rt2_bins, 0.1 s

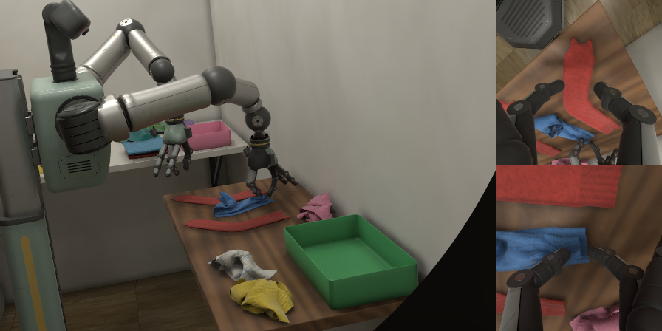R 586 31 28, 0 0 -100, 95 30 0, 19, tips 0 -20 144, 23 98 133, 0 16 146, -23 102 130. L 367 190 108, 0 -1 -100, 72 69 0, 36, tips 0 28 145, 23 -102 129, 0 -26 147, -23 -103 129. Base. Camera -3 -1859 686, 27 92 -27, 95 -30 -9

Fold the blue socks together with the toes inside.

0 128 128 127 128 128 128 210 128 128 128 128 128 128 128 128 128 128 128 128 128 128 128 128 128 128 183 128 128 128 128 128 128 128 128 128 128 128 128 128 128 128
